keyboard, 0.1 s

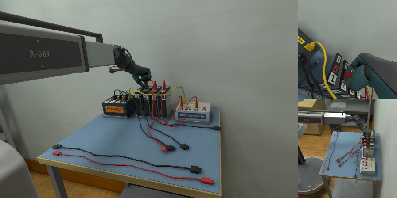R -37 227 883, 33 94 -7, 53 -12 84, 0, tips 8 42 120, 15 65 123, 7 33 70, -8 29 64, -18 31 56. Base. Camera 386, -3 31 95, 100 9 0

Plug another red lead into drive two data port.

-
